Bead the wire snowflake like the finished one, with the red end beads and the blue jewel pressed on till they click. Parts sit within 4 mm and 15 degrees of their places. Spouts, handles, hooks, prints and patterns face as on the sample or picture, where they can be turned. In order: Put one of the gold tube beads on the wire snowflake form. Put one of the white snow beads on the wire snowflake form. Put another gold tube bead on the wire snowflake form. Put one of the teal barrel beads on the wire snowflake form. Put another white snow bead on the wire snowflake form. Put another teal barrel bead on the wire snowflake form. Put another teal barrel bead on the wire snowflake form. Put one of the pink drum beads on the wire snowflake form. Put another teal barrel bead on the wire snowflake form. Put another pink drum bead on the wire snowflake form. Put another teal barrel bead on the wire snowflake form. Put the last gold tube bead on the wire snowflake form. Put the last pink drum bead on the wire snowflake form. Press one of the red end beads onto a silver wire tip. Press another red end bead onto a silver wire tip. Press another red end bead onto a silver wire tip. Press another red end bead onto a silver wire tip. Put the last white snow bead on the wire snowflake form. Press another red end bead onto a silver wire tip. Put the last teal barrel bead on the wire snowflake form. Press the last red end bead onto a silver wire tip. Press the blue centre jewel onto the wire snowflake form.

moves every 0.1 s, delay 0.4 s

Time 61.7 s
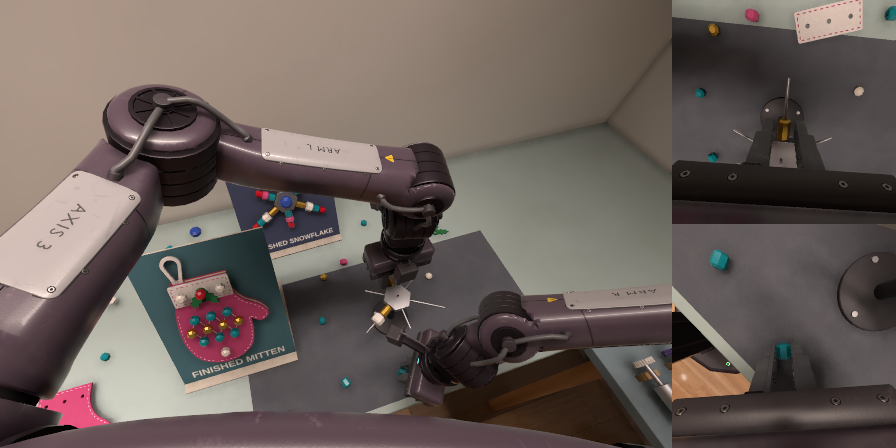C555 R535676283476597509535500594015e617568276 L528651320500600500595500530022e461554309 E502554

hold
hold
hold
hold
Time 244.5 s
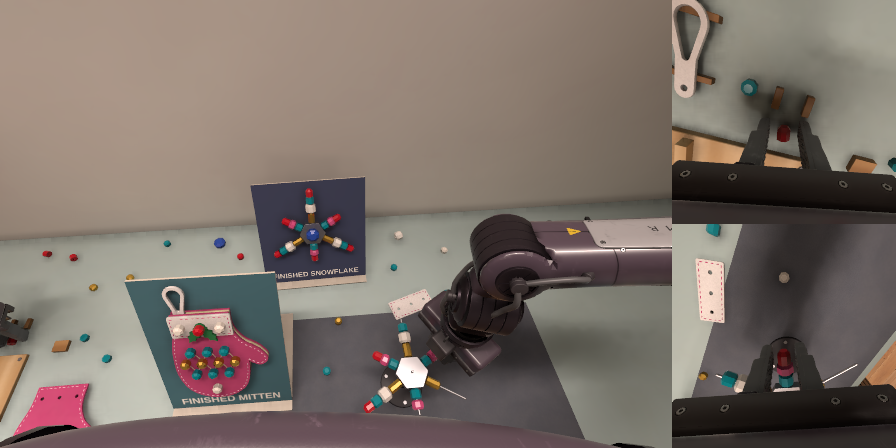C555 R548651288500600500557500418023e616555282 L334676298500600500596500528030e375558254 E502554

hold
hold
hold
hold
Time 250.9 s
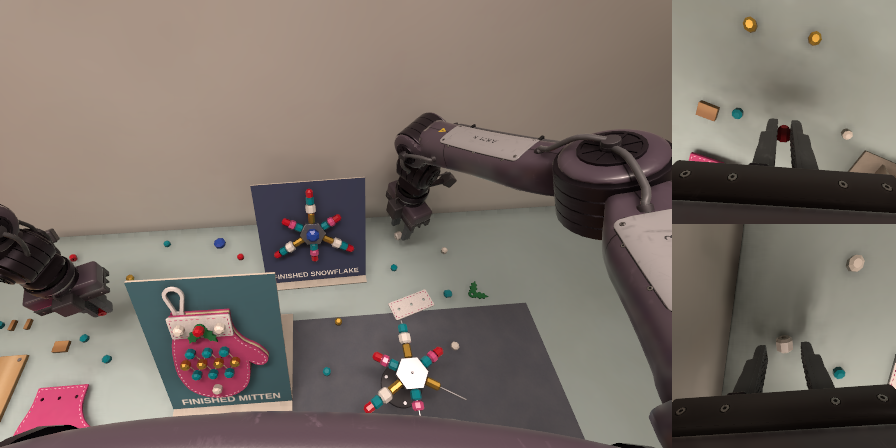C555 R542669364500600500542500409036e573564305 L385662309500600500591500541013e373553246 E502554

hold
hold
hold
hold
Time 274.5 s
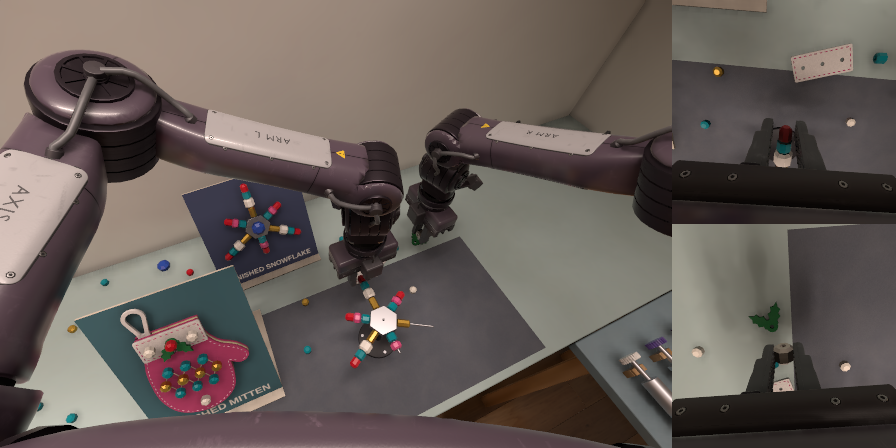C556 R550662355500600500542500409019e588557301 L513651322500600500592500540023e448547310 E502554

hold
hold
hold
hold
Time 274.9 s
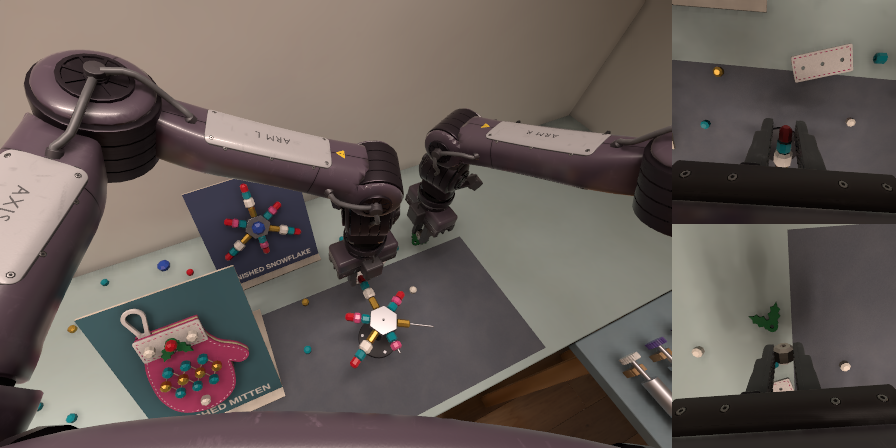C556 R550662355500600500542500409019e589557301 L513651322500600500592500540023e448547310 E502554

hold
R499498493500495500500 L498496499500499500500
R500496487500490500500 L496491500500498500500
R501494480500481500500 L492487501500495500500
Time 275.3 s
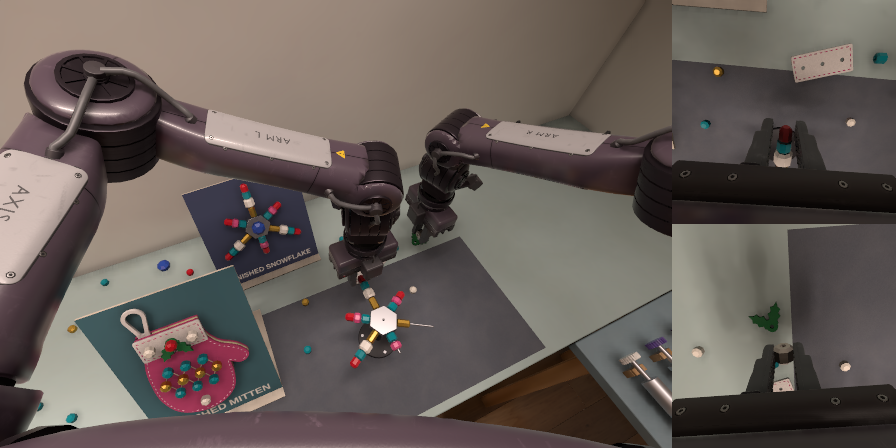C556 R550662355500600500542500409019e589557301 L513651322500600500592500540023e448547310 E502554

R501493473500472500500 L486485502500491500507
R501493470500466500500 L477483504499486499500
R501493471500464500500 L469483506499482499500
R500493473500463500500 L459485508499476499500
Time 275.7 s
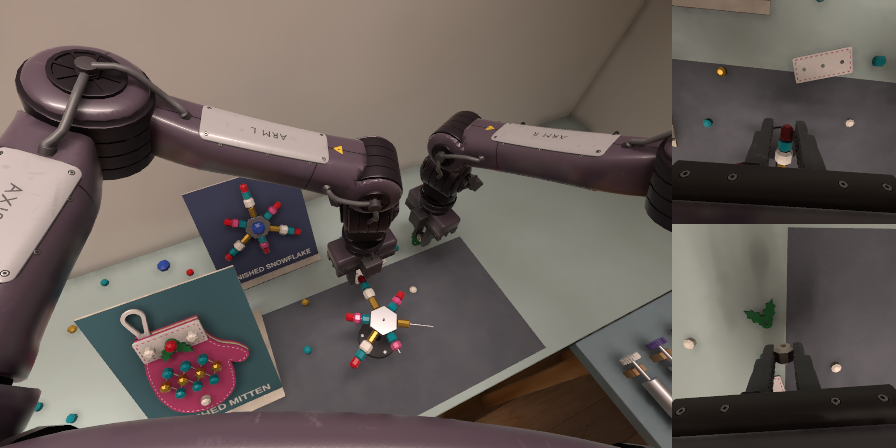C556 R551661351500600500552500415019e591556300 L512648322500600500591500542023e447547310 E502554

R500494473500462500500 L452487508499471499500e457496491
R501494474500462499500 L447490507499469499500e452496486
R501494475500462500500 L444493505499468499500e451499482
R501494474499462500500e509497493 L443495503499468499500
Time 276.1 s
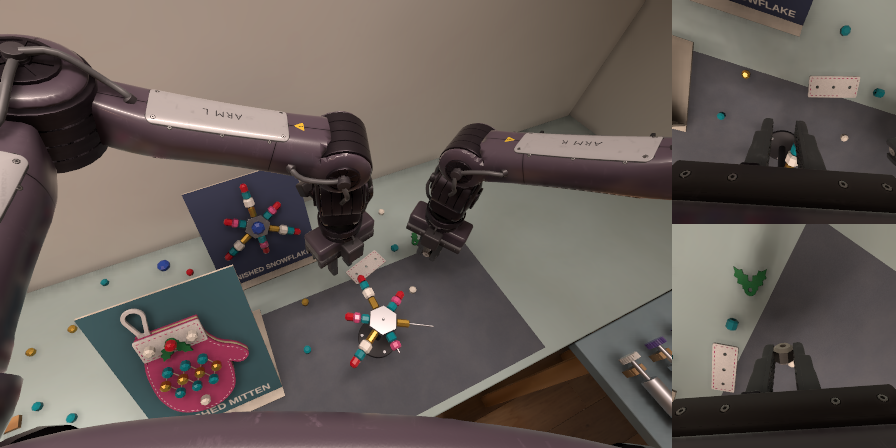C555 R551658339500600500588501452019e598551296 L501642325501600499578500563023e436544309 E502554

R500494475500462500500 L443497503500468499500
R501495475500462500500 L442501501500467500500
R501494476500462500500e509500492 L442502500499468500500
R501495474500462500500e510502491 L443503499499469499500
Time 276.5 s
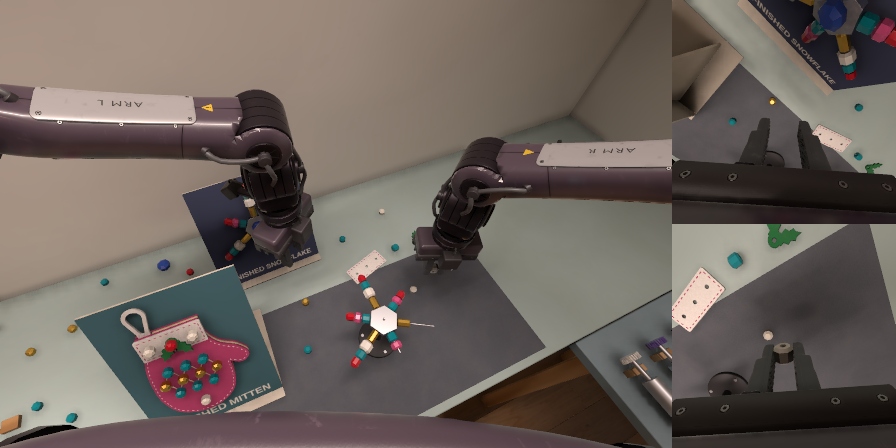C556 R552656328500600500600500509019e603546293 L478638328504600499540500592030e415542303 E502554

R501495473500462500500e507499493 L443504499500468499500
R500495472500463500500e508503492 L442504498501469500500
R500495471500464500500e509504491 L442506496501469500500
R500496471500468500500 L442506495500469500500
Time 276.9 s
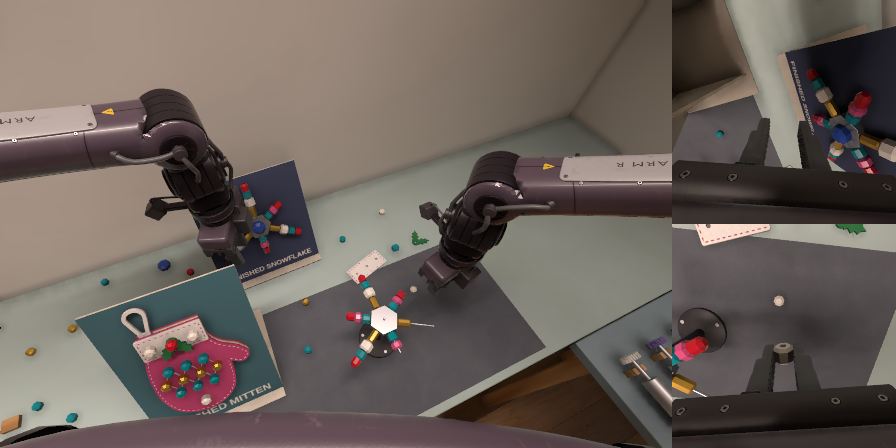C555 R553653318500600500578500562019e608545289 L453638328505600500491500600030e395544290 E502554

R499496474500473500500 L442507494500469500500
R498498479500482500500 L442508492500470500500
R497499485499491500500 L442508490501470500500
R497501491 L443509486501470500500
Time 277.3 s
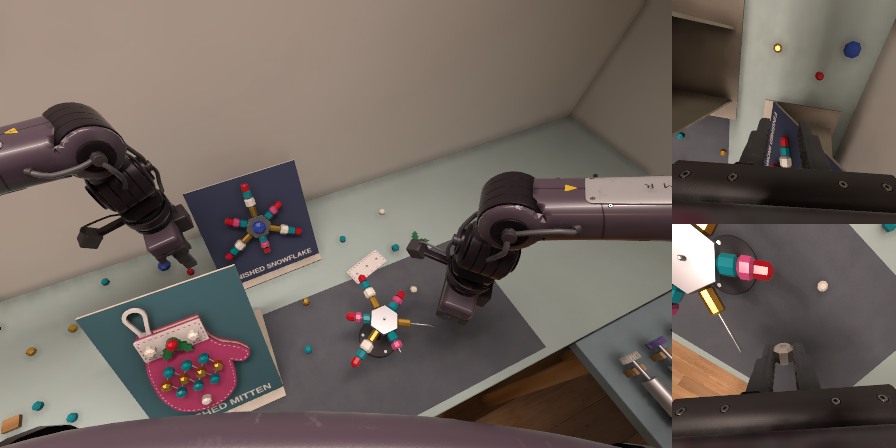C555 R553652306500600501534500594019e613546284 L427641328506600504446500584030e381547272 E502554

R497501495 L444511484500470500500
R499501498500500500500 L445512483500470500500
L445514482499471501500
L445515482498471501500
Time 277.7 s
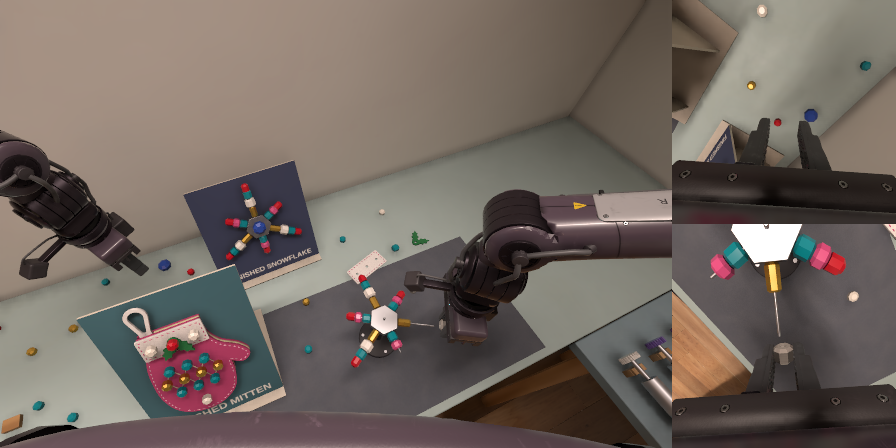C555 R552651298500600500511500599019e615546283 L402645324504600506413500550030e374550257 E502554

L446515484499470500500
L446516486499469500500
L445516487498469500500
L445516488498470500500
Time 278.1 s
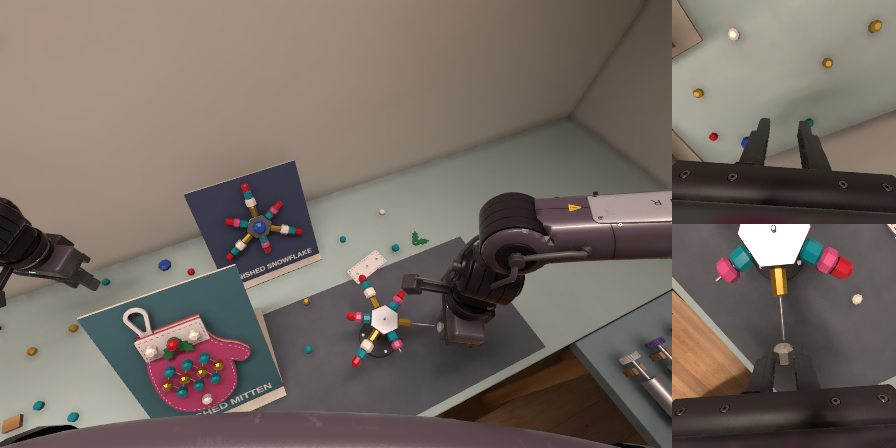C555 R551652298500600500511500599019e614546284 L377651317501600506400500507030e372552245 E502554

L446516489499470500500e503503523
L448516489499471500500
L449514491499473500500
L458515491499477500500
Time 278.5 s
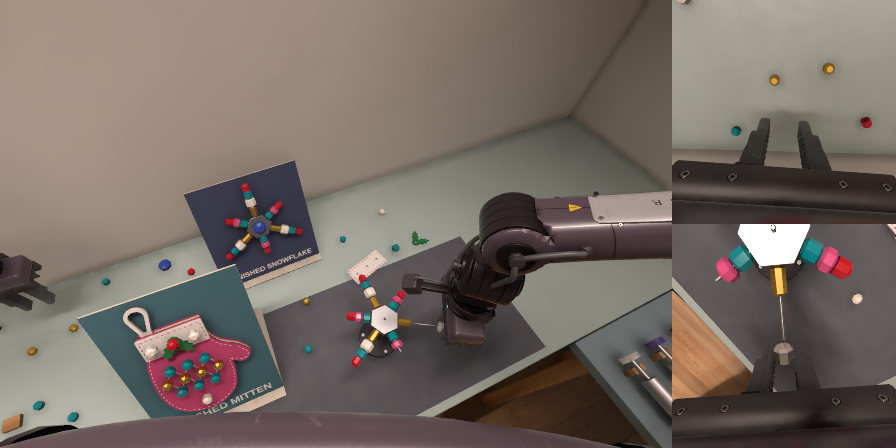C555 R552652298500600500511500599019e614546284 L352658311499600503408501460030e372553245 E502554

L467512493499483500500
L478508495500489500500
L487504497500495500500
R501499498501500500500 L495501498500498501500
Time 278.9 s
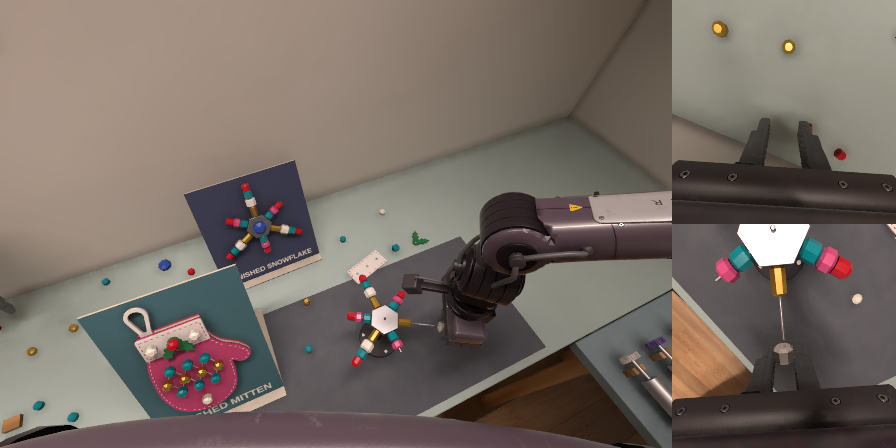C555 R552652298500600500511500599019e615546284 L329666306500600501433500426030e375556257 E502554

L500499499
hold
hold
hold
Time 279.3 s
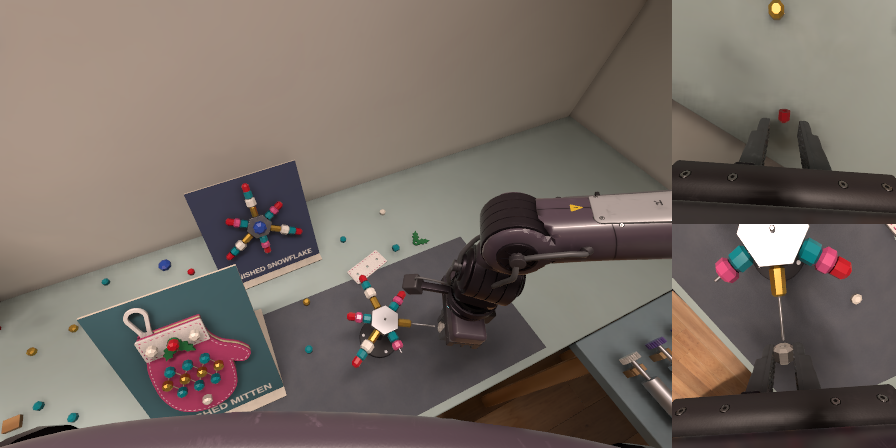C555 R552652297500600500511500599019e615546284 L320670305501600500444500417030e381566268 E502554

hold
R501500500 L502498498
L504497498
R501500500
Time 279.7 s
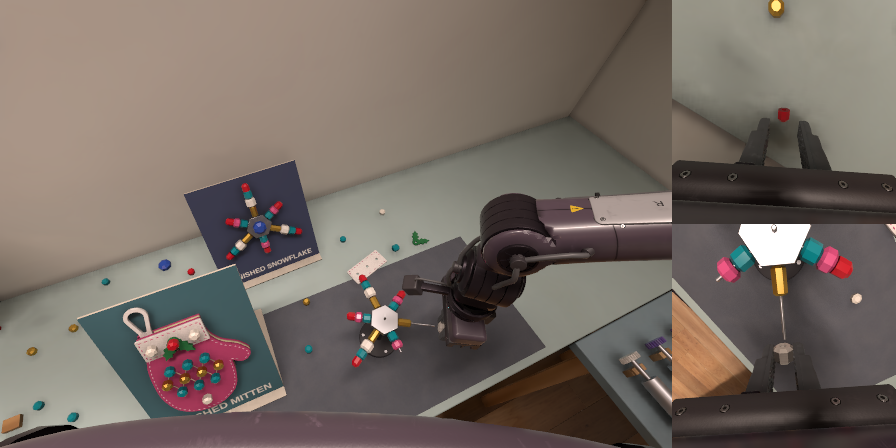C555 R552652297500600500511500599019e615546284 L320670305500600500445500417030e381567268 E502554

hold
R500500499
hold
L502500499
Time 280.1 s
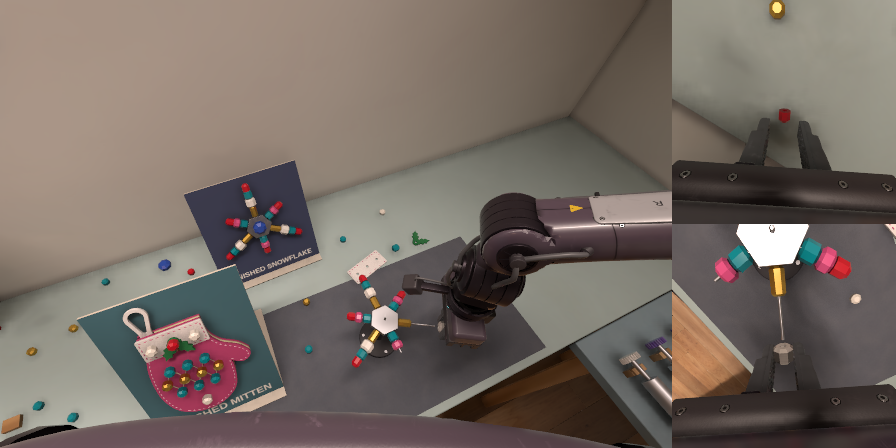C555 R552652298500600500511500599019e615546284 L321670305500600500445500417030e381566267 E502554

R500500499 L501504499
R499500499 L501508499
R498499500 L502512498e506513506
R498499500 L502513498500499500500e507514505
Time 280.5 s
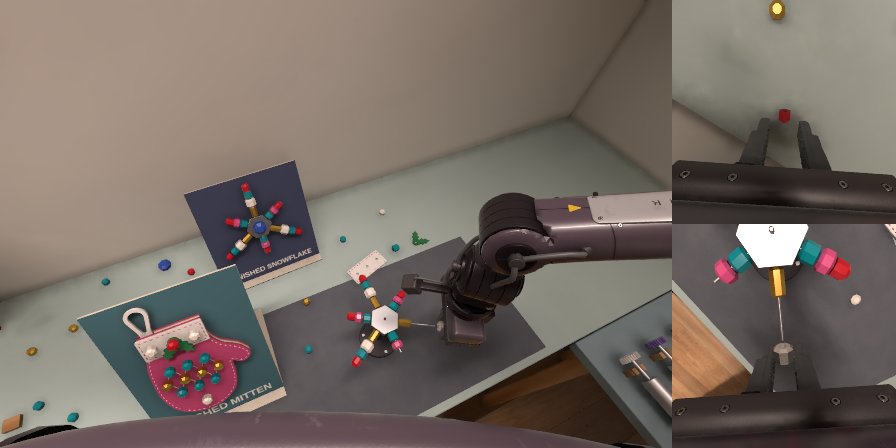C555 R551652298500600500511500599019e615546284 L321670305500600500445500417030e381566267 E502554

R497500499 L501509498
R496500499 L502504499
R495500499 L501501499
R494500499 L502499499501500500470
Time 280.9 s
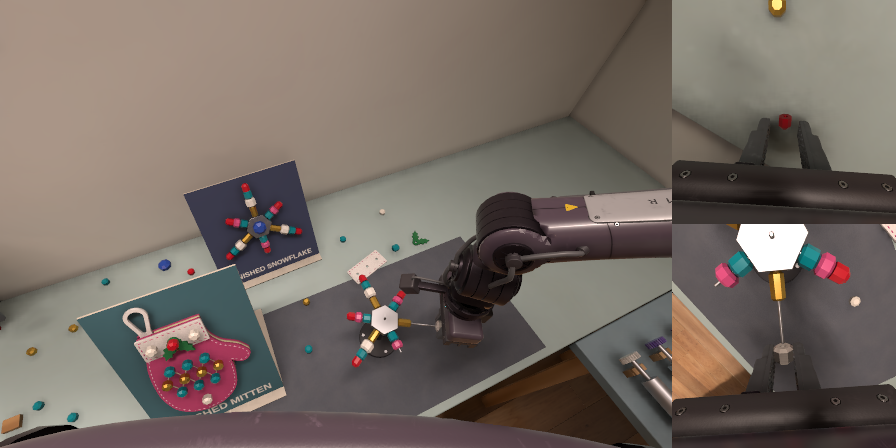C555 R550652298500600500511500599019e614546284 L321674305500600500445500417030e382569269 E502554

R491499500
R489499500 L501498498
R488500501
R488500500
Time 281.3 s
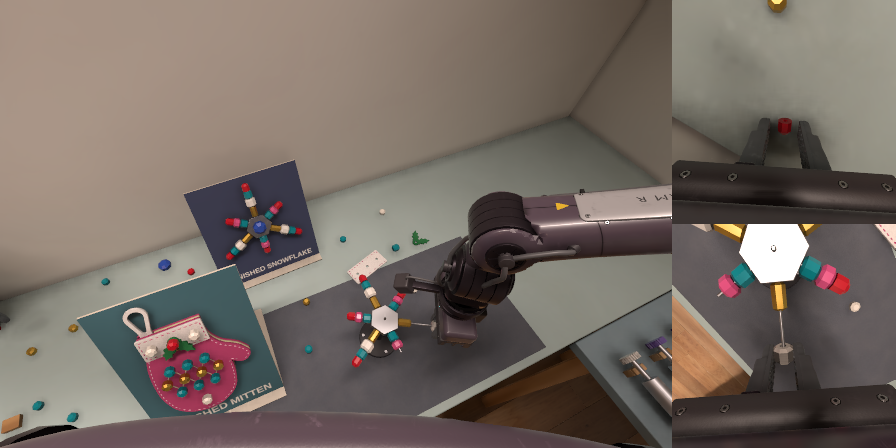C555 R548652298500600500511500599019e612546286 L321677305500600500445500416030e384573270 E502554

R490500500
R492500500e490499508
R495499500e492497506
R498499499500499500510
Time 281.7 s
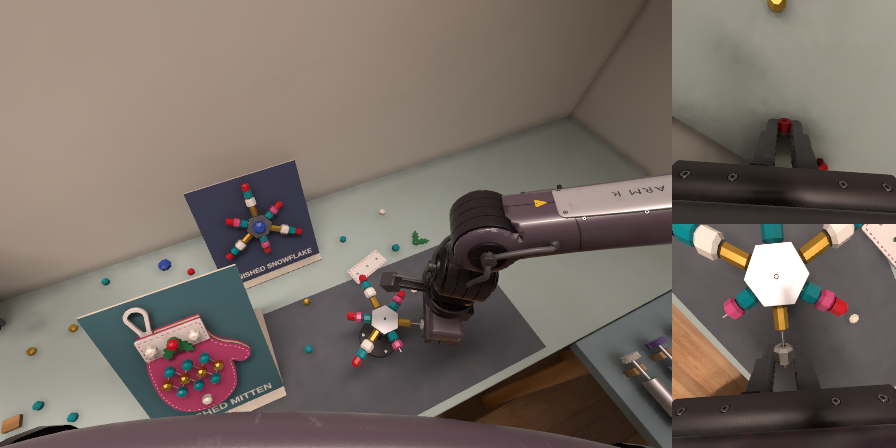C555 R543652299500600500511500599019e608547290 L321677305500600500445500416013e384572269 E502554

R500500499
hold
hold
hold
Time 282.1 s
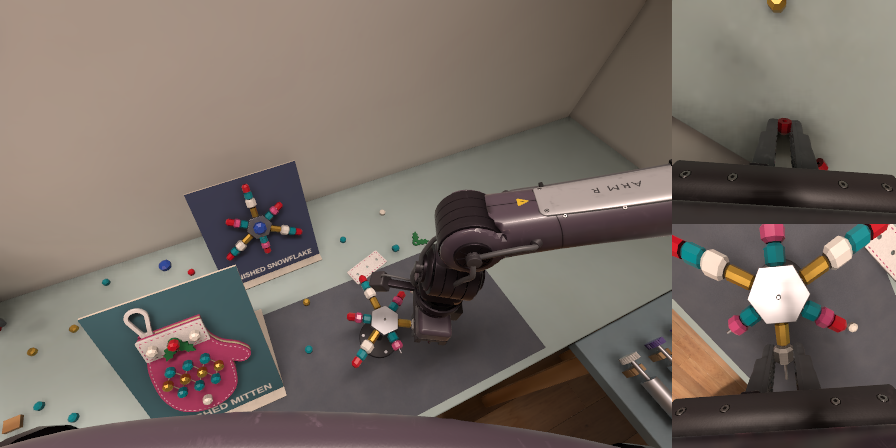C555 R540652299500600500511500599019e604547293 L321677305500600500445500416013e384573269 E502554

hold
hold
hold
hold
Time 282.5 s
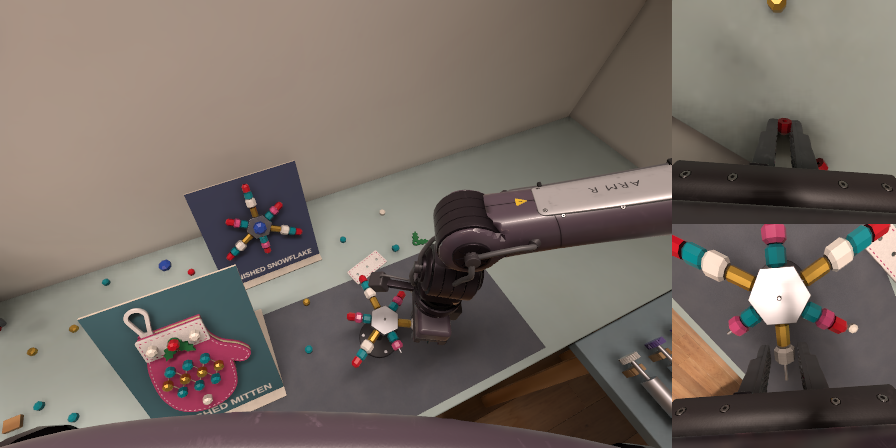C555 R539652299500600500510500599029e604547294 L321677305500600500445500416013e384573269 E502554

hold
hold
hold
hold
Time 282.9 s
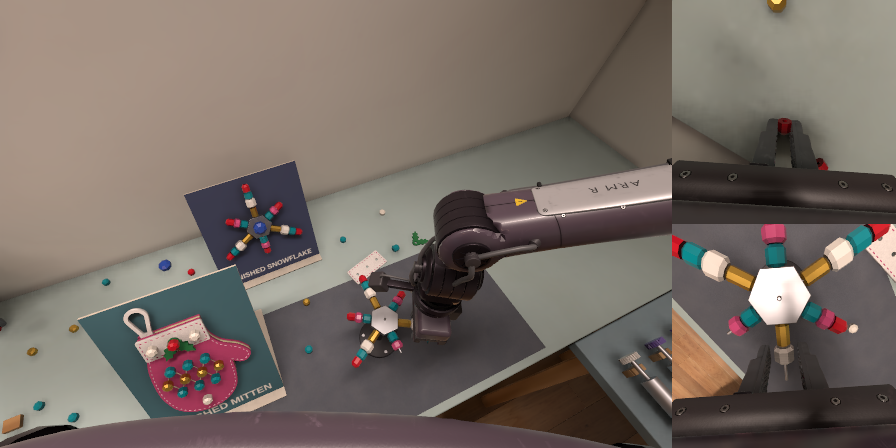C555 R539652299500600500510500599029e604547294 L321677305500600500445500416013e384573269 E502554

hold
hold
hold
hold
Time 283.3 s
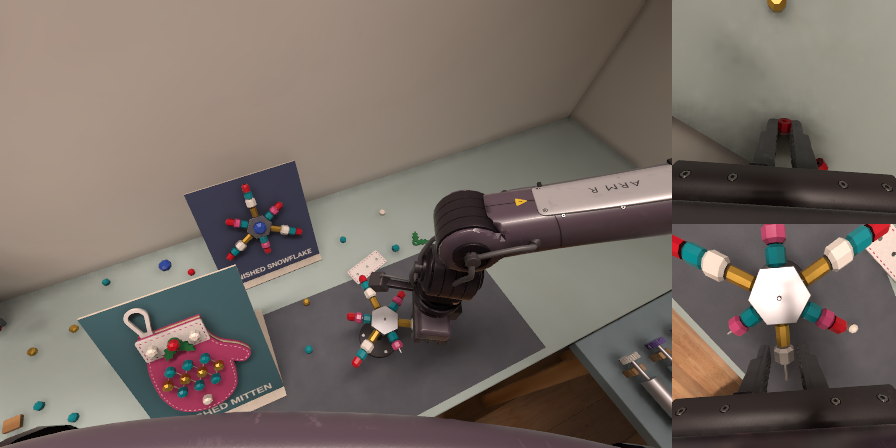C555 R539652299500600500510500599029e604547294 L321677305500600500445500416013e384573269 E502554

hold
hold
hold
hold
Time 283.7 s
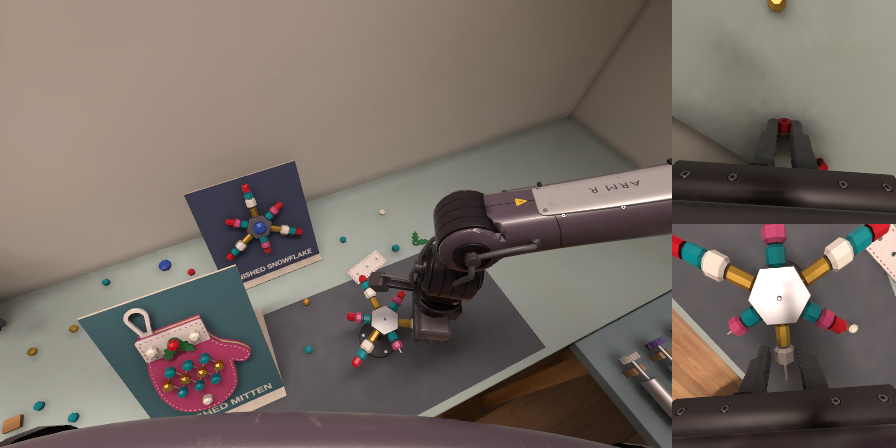C555 R539652299500600500510500599029e604547294 L321677305500600500445500416013e384573269 E502554

hold
R501496499 L504494499500501500500
R501491499 L507489499500503501500
R501487501 L516484499501507502500
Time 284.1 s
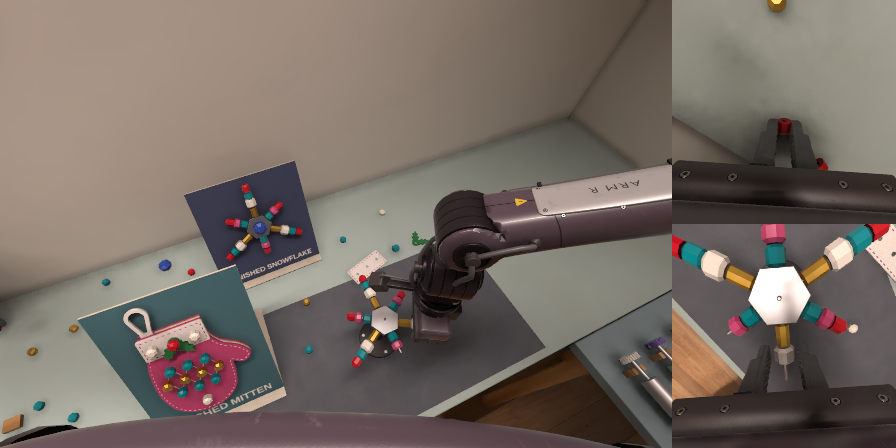C555 R539652299500600500510500599029e604547294 L321677305500600500445500416013e384573269 E502554

R501484502500501500503 L525479500502512502500
R501484506500506500500 L534475502503517502500e482474458
R501486512500512500500 L542475505504521503500
R501489519500518500500 L546474507504523504500
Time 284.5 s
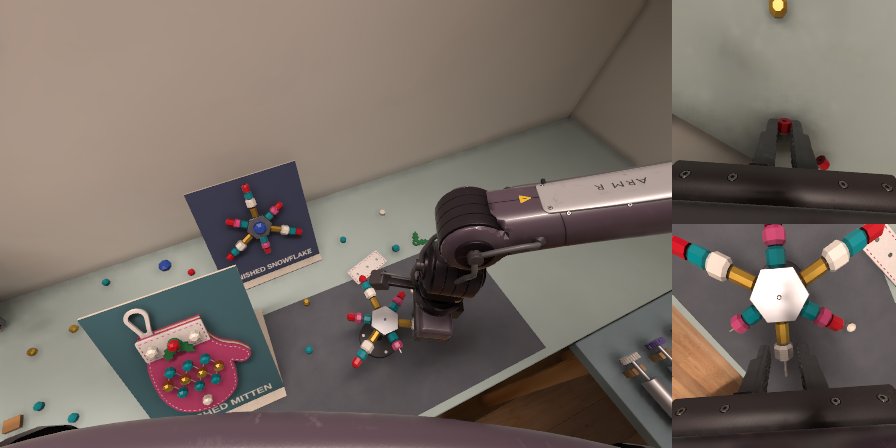C555 R540650299500600500510500600029e604546293 L323675305499600500443500418013e382569267 E502554

R501492526500525500500 L553475510505526503500
R501496531500531501500 L557476512505528502500
R501499532500535500500e493502506 L559477512505528502500
R502501532500536500500e491503507 L559478514504529501500
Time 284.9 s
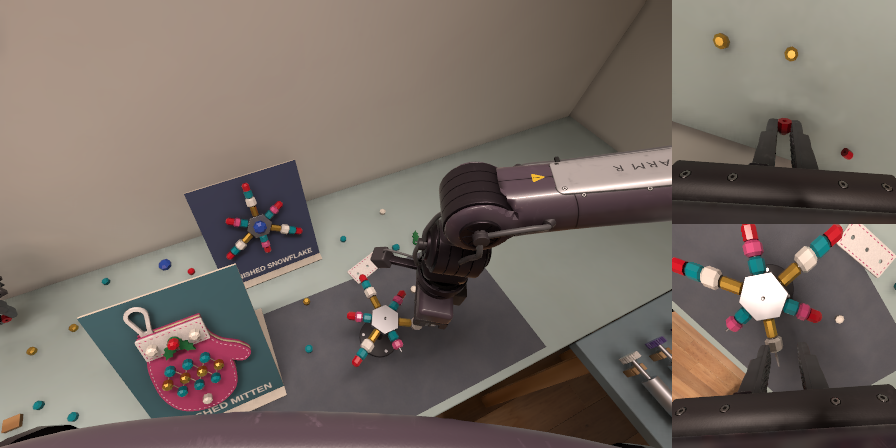C555 R540643304500600500523500597032e605542292 L338664307495600506423500437013e373556249 E502554

R501502530501537500500e491506507 L559480515504529500500
R501504529501537500500e489508508 L559481517504528499500
R501505528500537500500 L560482518503528499500
R501507527500537500500 L560483518502529500500
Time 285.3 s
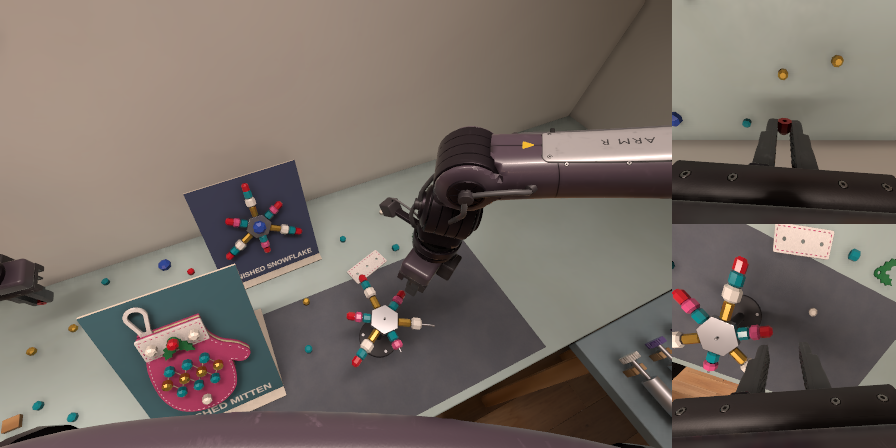C555 R539641317500600499566500575032e603543294 L362653313495599516403499474013e372551236 E502554

R501509527501538500500 L560484517501529500500
R501509527501538500500 L560483515500528499500
R501511526501537500500 L560482512500528500500
R501514525501537500500 L560481509500528500500
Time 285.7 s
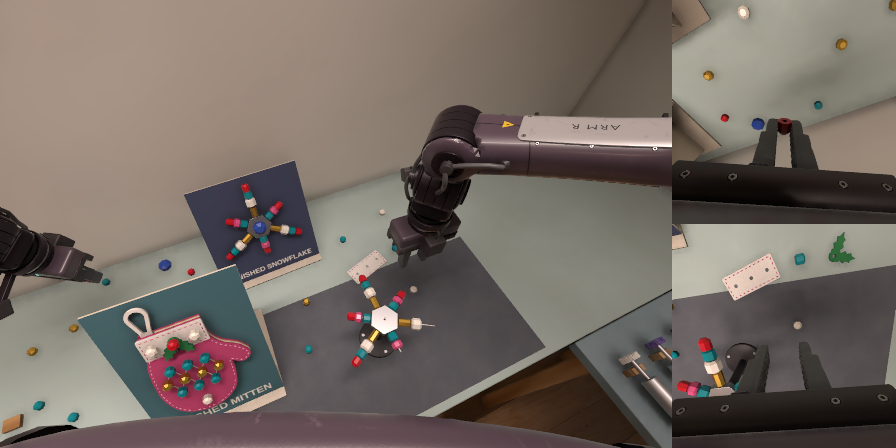C555 R539644331500600499596500528032e599546297 L387646321504598521402500518013e372551236 E502554

R501517524500537500500 L561480505500528500500e509499538
R501520523500537500500 L561479501500529500500e511496540
R501525520501535500500 L559479497500529500500e513495539
R501528515501532500500 L559479493499528500500e516495540
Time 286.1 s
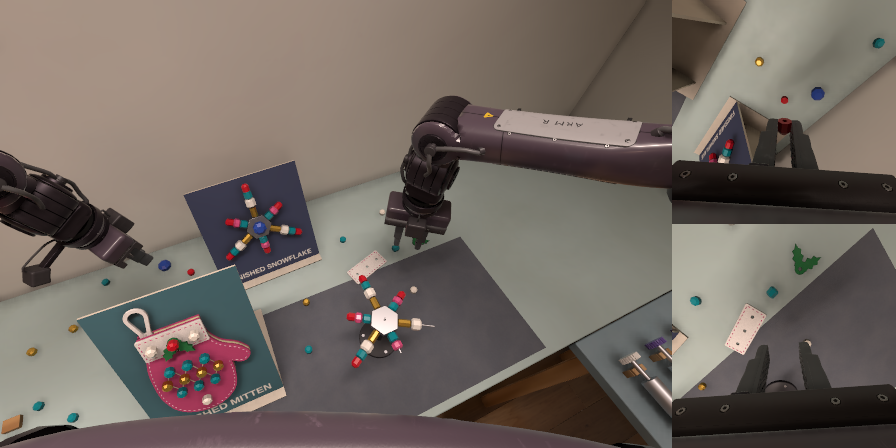C555 R539649343500600500596500471032e594552299 L413638327512598518419500558013e373552248 E502554

R501526510501526500500 L560479490499528500500e520492541
R501523505501518500500 L560480488500528501500e525483542
R501517502501510500500 L559482485500528501500e530474541
R501511500 L559484482500529501500e537470540
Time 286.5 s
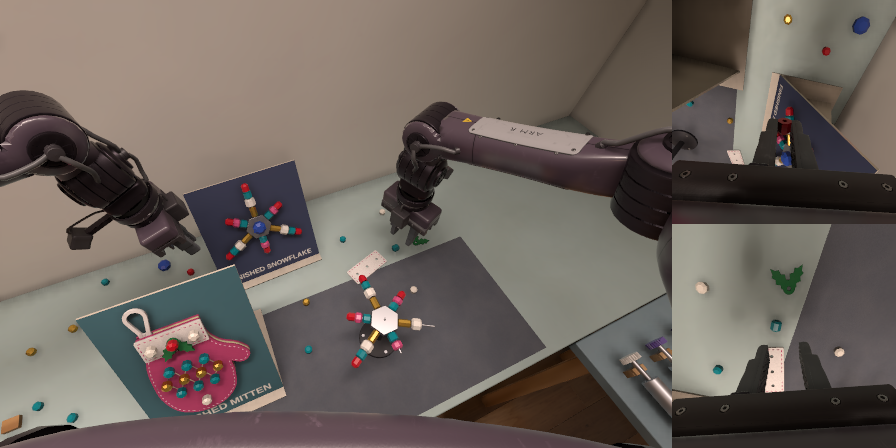C556 R539659352500600500566500425032e586560302 L439629328519598511451500587013e377551263 E502554

L558488478500529501500e541472537
L557491476500528502500e546480536
L556496473500528502500e549488534
L554502471501528502500e553492530
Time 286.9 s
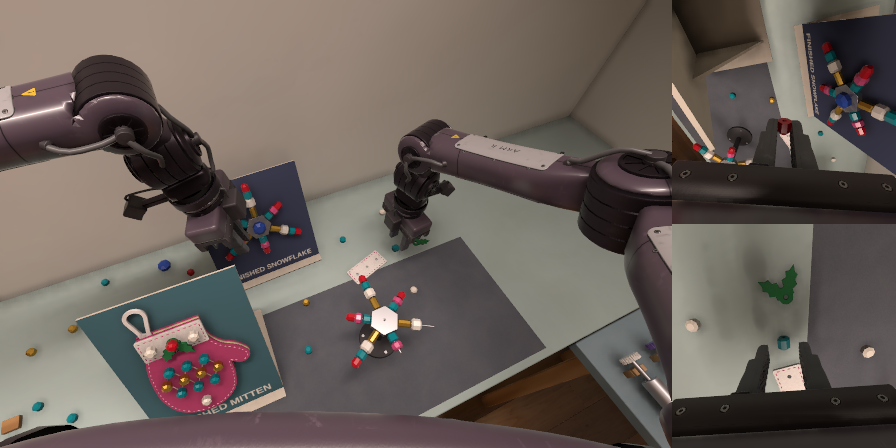C556 R539668355500600500547500412032e581567302 L465621322520598502492500600013e387544281 E502554

L552509468502527503500e557496527
L550515465502526503500
L547521464503525503500
L544527464504524503500
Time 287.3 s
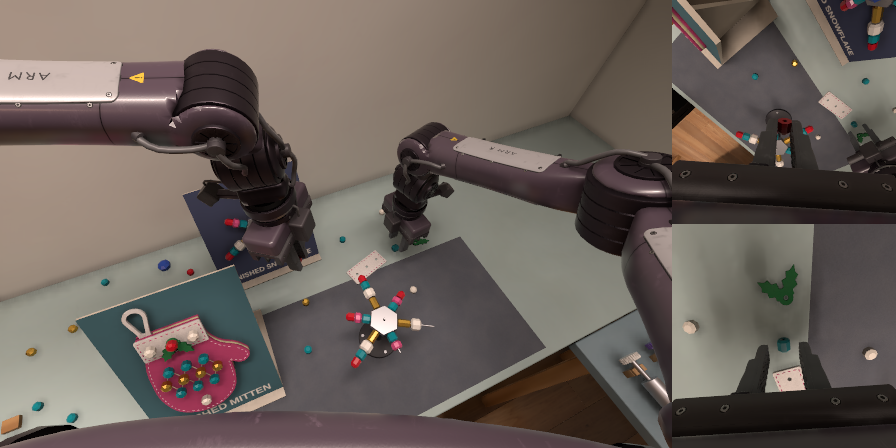C556 R539669355500600500547500412032e581568302 L490619312516599494536500593013e407534296 E502554

L541532463504523503500
L537534465504521503500
L533536470504519503500
L527534476504515502500
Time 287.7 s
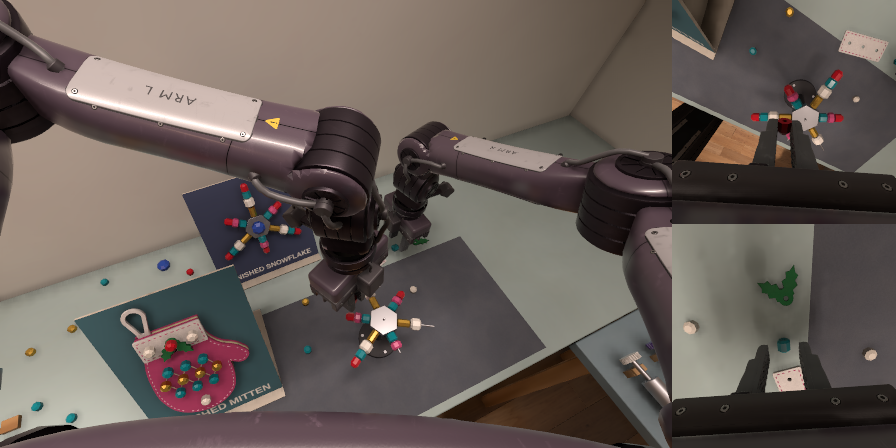C556 R539669355500600500547500412032e581567302 L511626297507599493569500572013e433534307 E502554

L519527485503510500500
L511520494502506500500
L505512499501503500500
L501506500
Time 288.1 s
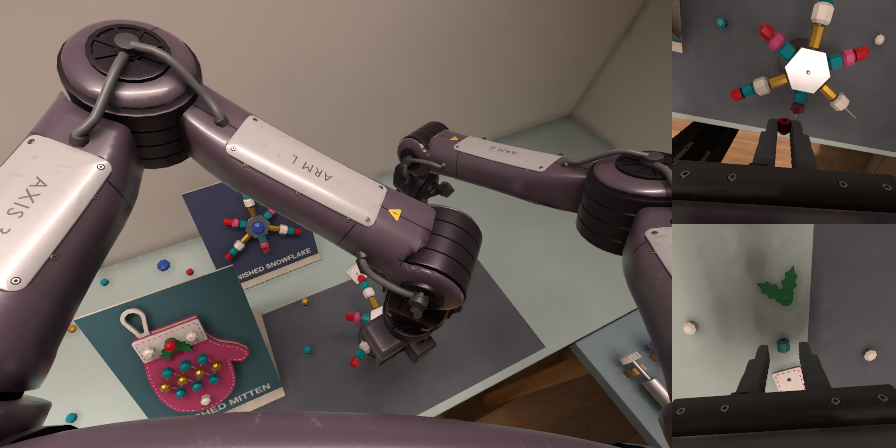C555 R539669355500600500547500412032e580567302 L527642284500600497588501548013e461541308 E502554

L500502500
hold
L499499499
hold
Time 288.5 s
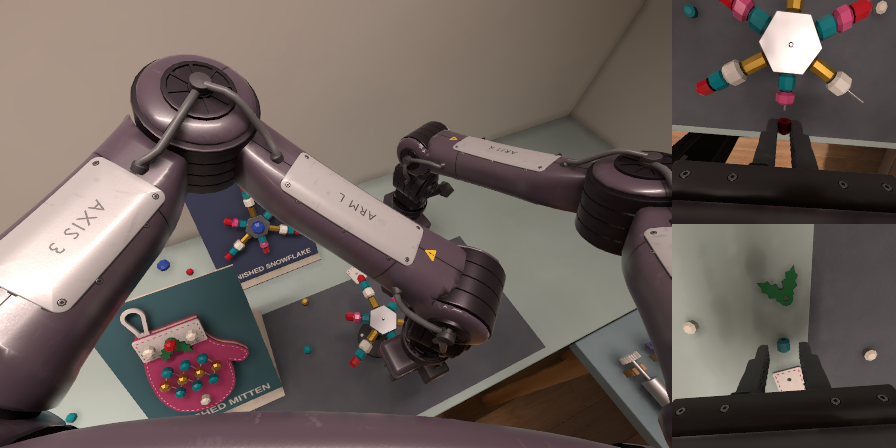C555 R539669355500600500547500412032e580567302 L532650282500600500591500540013e472546305 E502554

hold
hold
R498499498 L498500500
L497500500
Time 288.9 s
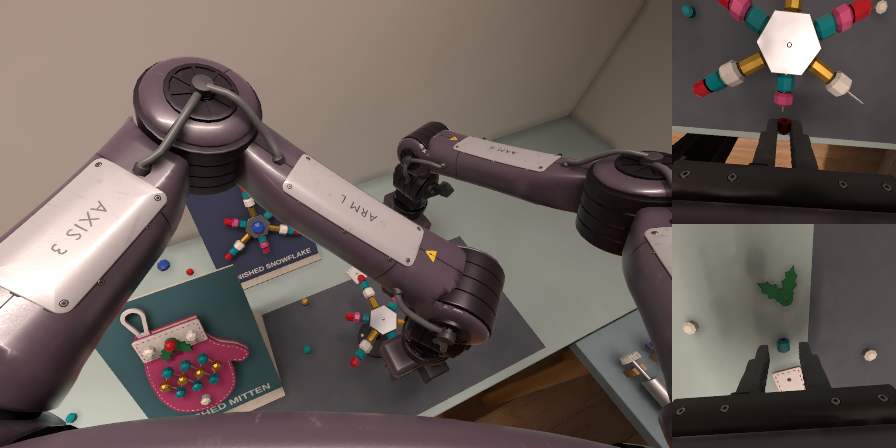C555 R539669355500600500547500412032e580567302 L532650282500600500591500541013e472546305 E502554

L497500499
hold
R499499499
hold
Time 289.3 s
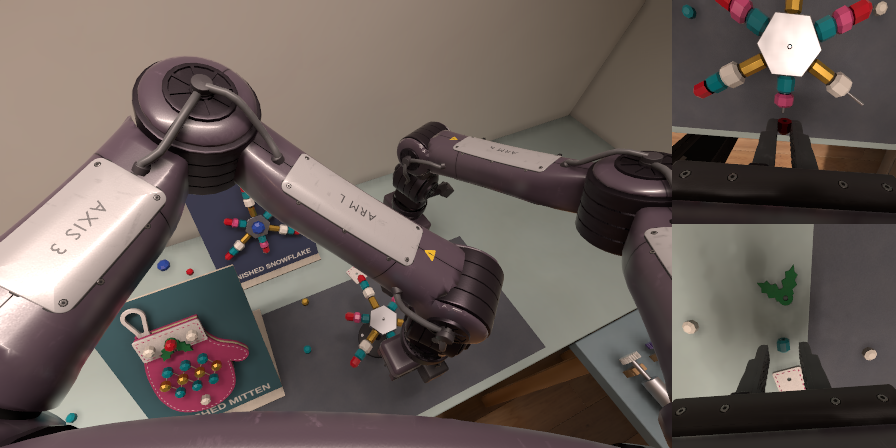C555 R538669355500600500547500412032e580567302 L532650282500600500591500541013e472546305 E502554

hold
hold
hold
hold
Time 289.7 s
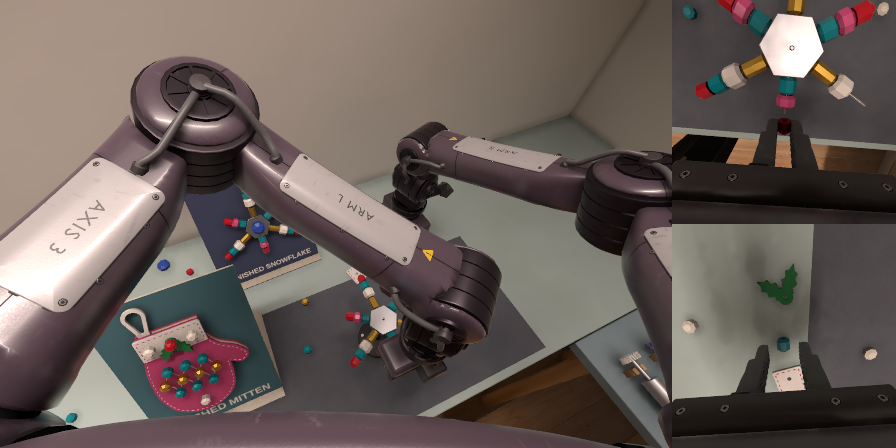C555 R538669355500600500547500412032e580567302 L532651282500600500591500541013e472546305 E502554

hold
hold
hold
hold
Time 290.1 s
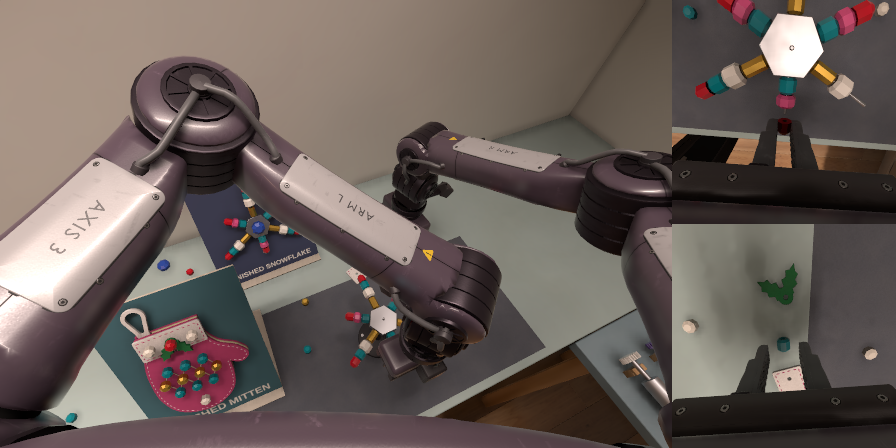C555 R538669355500600500547500412032e580567302 L532651282500600500591500541013e472546305 E502554

hold
hold
L498499500
L497499501
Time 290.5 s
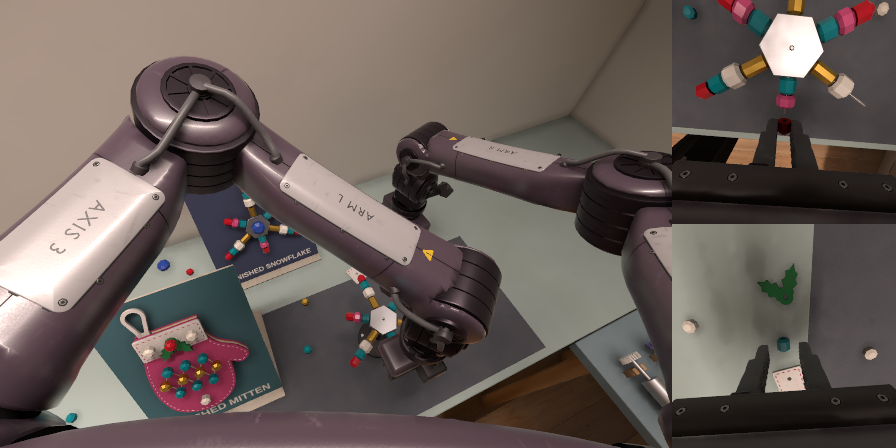C555 R538669355500600500547500412032e580567302 L532651282500600500591500541013e472546305 E502554

L497500502
L497500503
L497499503
L497499503
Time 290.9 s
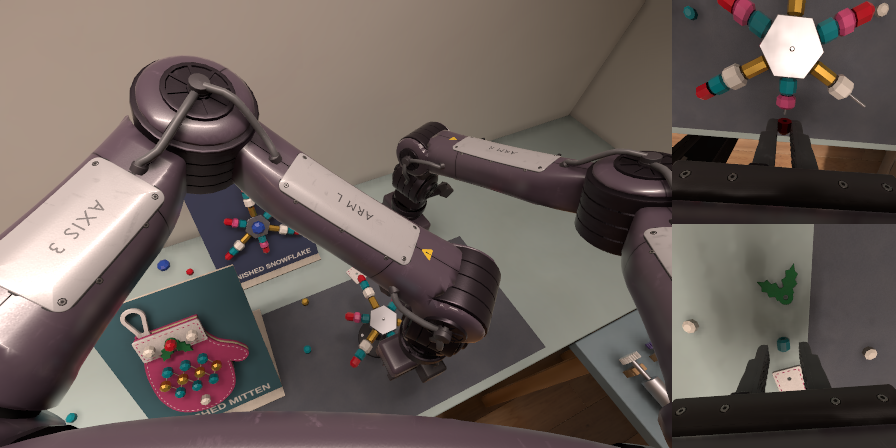C555 R538669355500600500547500412032e580567302 L531650282500600500591500541013e471546306 E502554

L497500503
L497500504
L497499505
L496499506
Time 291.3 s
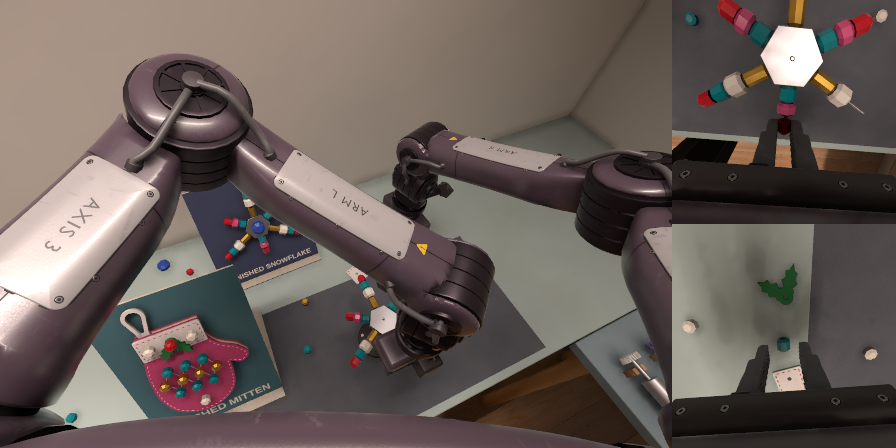C555 R538669355500600500547500412032e580567302 L531650284500600500591500541013e470546306 E502554

L495499508501500500500
L494499510
L494499511
L493500512
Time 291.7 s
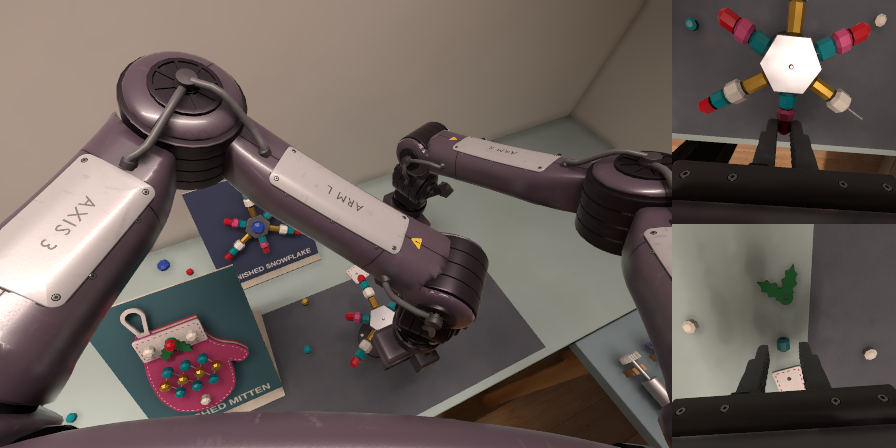C555 R538669355500600501547500412032e580567303 L530651286500600499592500540013e469546307 E502554

hold
hold
hold
hold
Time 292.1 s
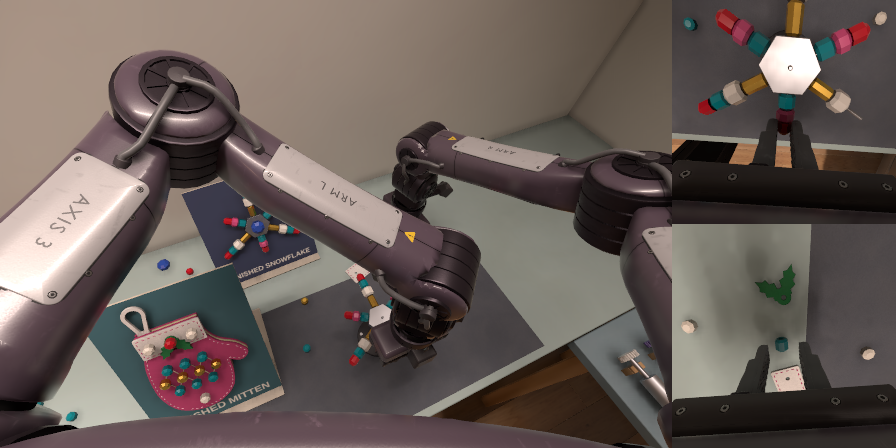C555 R538669356500600501547501412032e579568304 L529651287501600498592500540013e466546308 E502554

hold
hold
L495500509
L496500505
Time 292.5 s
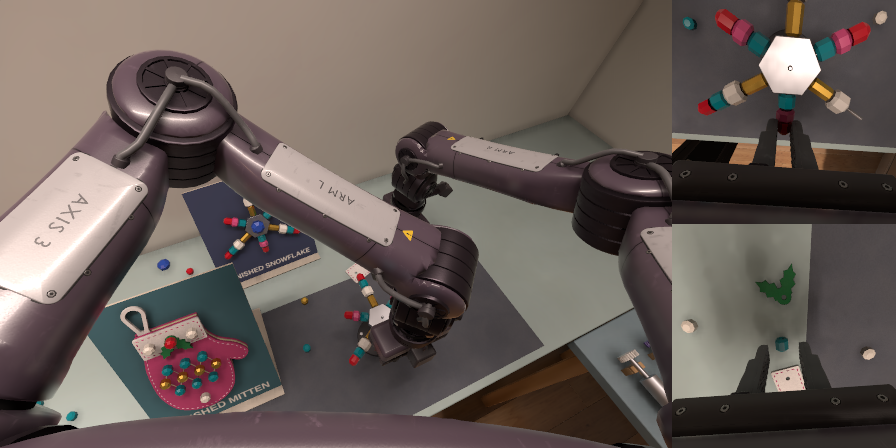C555 R538669356500600501547501412032e579568304 L529651287501600497592500539013e466546308 E502554

L497500502
L498499499
L499499498
R499498498 L499499497
